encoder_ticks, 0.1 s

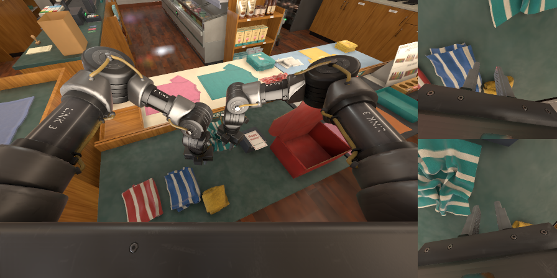R joints 91 11 -113 95 -67 -1 34, 499 -94 922, 0 0 -100, -65 -76 0, 29. L joints 93 1 -115 114 -67 -12 16, 407 37 932, 10 -1 -99, -9 -100 0, 30. Torso joints 819. Base. Head 0 54. Camera 123 0 1505, 58 0 -81, 0 -100 0
3082,2173,764,3126,1283,2039,2434,29,3112,2061,740,3342,1285,1908,2225,30,819,0,0,2048,2048,2667

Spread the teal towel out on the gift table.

3079,2176,764,3091,1283,2050,2431,29,3105,2062,747,3323,1271,1921,2317,30,819,0,0,2048,2047,2667
